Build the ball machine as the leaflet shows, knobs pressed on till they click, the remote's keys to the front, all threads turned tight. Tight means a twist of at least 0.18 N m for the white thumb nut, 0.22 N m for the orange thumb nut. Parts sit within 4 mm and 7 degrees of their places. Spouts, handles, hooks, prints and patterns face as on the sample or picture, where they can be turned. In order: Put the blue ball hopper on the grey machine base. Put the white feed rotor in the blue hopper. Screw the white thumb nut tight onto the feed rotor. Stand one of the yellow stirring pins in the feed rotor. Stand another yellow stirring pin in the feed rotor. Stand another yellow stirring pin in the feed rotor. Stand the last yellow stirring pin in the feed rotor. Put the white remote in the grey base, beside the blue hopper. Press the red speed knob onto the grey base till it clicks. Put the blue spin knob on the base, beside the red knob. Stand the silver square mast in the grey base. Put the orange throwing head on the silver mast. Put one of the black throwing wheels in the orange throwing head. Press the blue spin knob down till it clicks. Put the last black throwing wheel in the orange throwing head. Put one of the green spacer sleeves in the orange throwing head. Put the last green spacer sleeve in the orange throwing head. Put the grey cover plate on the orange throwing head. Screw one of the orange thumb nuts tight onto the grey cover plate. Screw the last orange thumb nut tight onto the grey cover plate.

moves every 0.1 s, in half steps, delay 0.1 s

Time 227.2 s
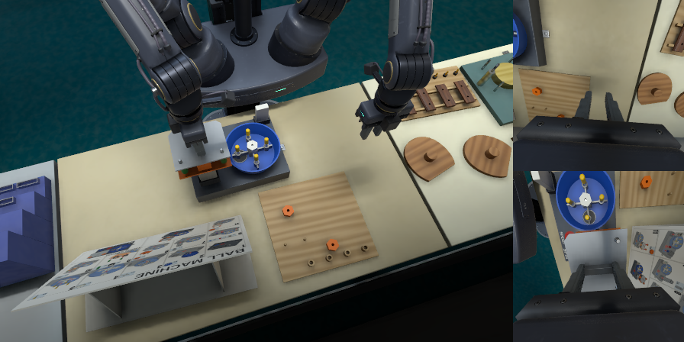C565 R468679349500600500528500404050e426580401 L576687358500600500596500528025e574582422

hold
hold
hold
R496476499500496500500 L488518493500500500518
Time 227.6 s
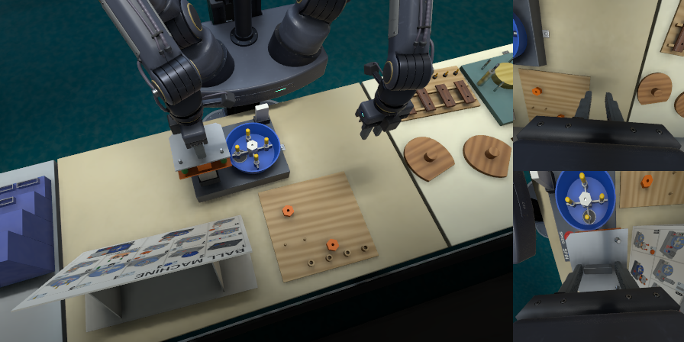C565 R468680349500600500528500404060e426580401 L576687358500600500596500528025e574582422

R486454492500492500500 L473540483
R464446478500482500500 L452550467
R442450464500472500500 L436548452
R423462453500464500500 L422544444
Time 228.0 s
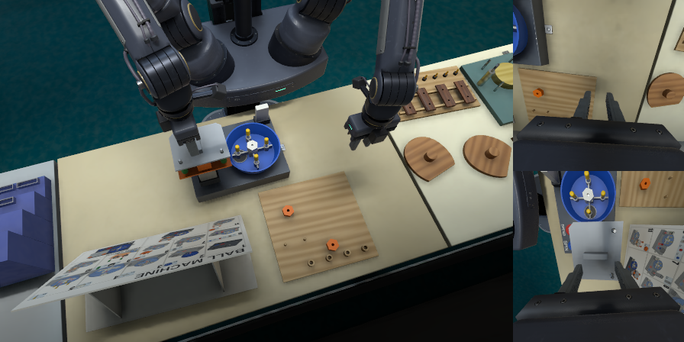C565 R461670344500600500540500408060e425579406 L567696352500600500596500528042e570586410

R414476449500460500500 L418540442
R412492447500458500500 L420536443
R413500446499456502500 L423536443
R412506445499456502500 L421536442499498502500
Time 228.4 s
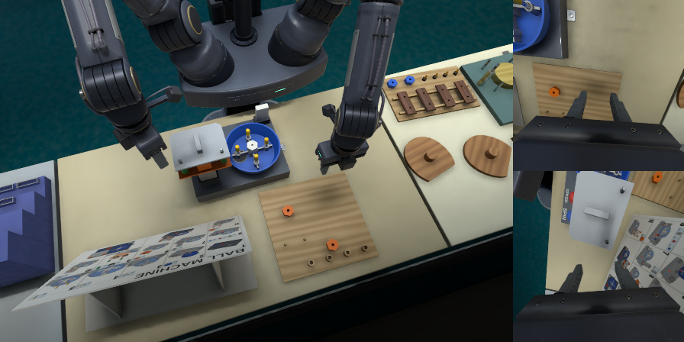C565 R440667331500600500569500427060e423580403 L547706337500600500596500529043e560594396

R412510445499456502500e484520458 L420538443
R413516446500456500500 L422540444
R414520449500456500500 L428542446
R415524447499456502500 L437544454
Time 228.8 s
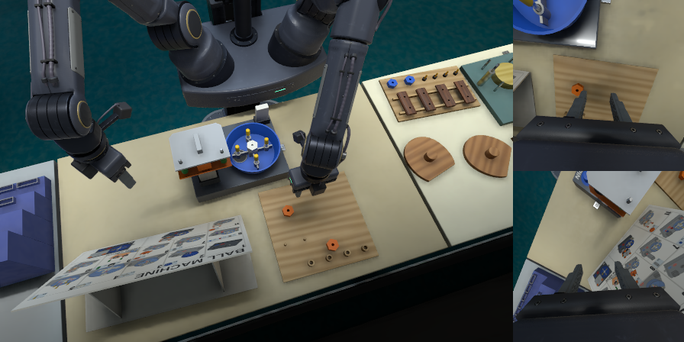C565 R423670320501600501586500449060e420585394 L532714326500600500596500529043e549605384

R420526450497460500500 L452542467
R432528457497466500500 L471534481
R443528466499470502500 L489526492
R465524479499480502500 L498512499
